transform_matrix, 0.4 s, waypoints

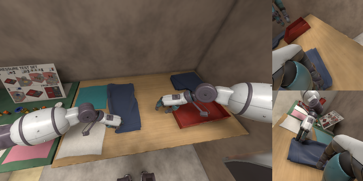R 421 -208 157, 5 20 -98, 31 93 20, 23, tips 21 27 153, 22 89 155, 9 54 92. L 391 99 26, 0 -5 -100, 1 100 -5, 0, tips 19 -51 153, 29 -60 154, 6 -62 153. Base. Camera 158 -9 695, 64 -7 -77, -12 -99 0
right matrix: -0.948 0.313 0.053 0.421 0.318 0.928 0.196 -0.208 0.013 0.203 -0.979 0.157; gripper: 0.023; thumb: 0.021 0.027 0.153; index: 0.022 0.089 0.155; middle: 0.009 0.054 0.092
left matrix: -1.000 0.006 0.002 0.391 0.006 0.999 -0.049 0.099 -0.002 -0.049 -0.999 0.026; gripper: 0.000; thumb: 0.019 -0.051 0.153; index: 0.029 -0.060 0.154; middle: 0.006 -0.062 0.153
base: 0.000 0.000 0.000

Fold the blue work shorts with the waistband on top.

right matrix: -0.948 0.315 0.052 0.421 0.319 0.927 0.197 -0.208 0.014 0.203 -0.979 0.157; gripper: 0.024; index: 0.022 0.088 0.155; middle: 0.009 0.054 0.093
left matrix: -1.000 0.006 0.002 0.391 0.006 0.999 -0.049 0.095 -0.003 -0.049 -0.999 0.042; thumb: 0.025 -0.080 0.140; index: 0.029 -0.040 0.145; middle: 0.007 -0.055 0.150
